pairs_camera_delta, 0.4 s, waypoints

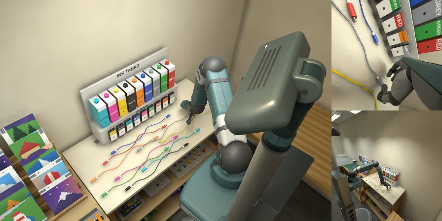R 144 5 1591, 34 37 86, -66 -56 50, 13, tips 17 27 106, 18 67 107, 6 43 75. Base. Camera 1197, 1 -68 -74

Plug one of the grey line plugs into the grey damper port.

position x=+0 y=+17 z=+19 thumb thumb_x=+0 thumb_y=+0 thumb_z=+0 index index_x=-1 index_y=+0 index_z=+1 middle middle_x=+0 middle_y=+0 middle_z=+0 | base forward=+0 left=+0 turn_left=+0.0
